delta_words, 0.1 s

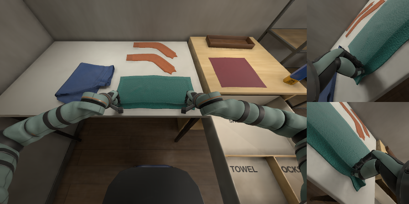R 177 456 287, 0 100 8, -1 -8 100, 0, tips 12 29 105, 18 41 105, 2 40 105. L -186 457 287, 0 100 8, 0 8 -100, 0, tips 13 -29 104, 18 -42 105, 3 -41 105. Base. Head 0 42. Camera 1233, 0 84 54, 100 0 0

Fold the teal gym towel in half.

R right 1 up 8 away 4 tipnear 1t504532484i497478488m503491495 L up 8 away 3 tipnear 1t504469485i497520489m501510495 B500500500
